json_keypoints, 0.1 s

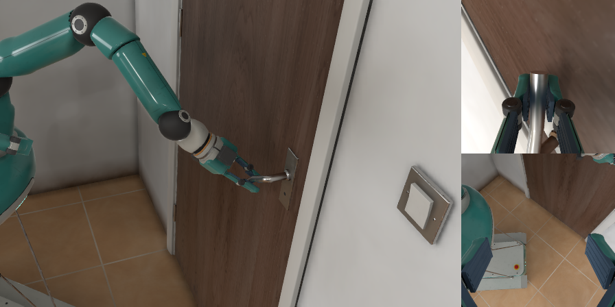R 431 -162 1231, 1 78 -63, 100 -3 -2, 96. L 750 238 955, 76 25 -60, 14 83 53, 14. Camera 998 -710 1779, -25 75 -61, 92 37 8
{"right": {"points": [429.9, -255.1, 1306.6, 373.1, -160.1, 1232.3, 489.0, -163.3, 1230.1]}, "left": {"points": [658.9, 207.2, 1027.9, 752.1, 252.1, 964.5, 747.1, 223.4, 946.3]}}

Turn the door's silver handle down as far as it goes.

{"right": {"points": [432.9, -255.7, 1305.5, 375.9, -160.8, 1231.3, 491.8, -163.9, 1228.9]}, "left": {"points": [663.7, 203.3, 1020.2, 755.9, 240.7, 952.3, 752.8, 223.6, 941.6]}}
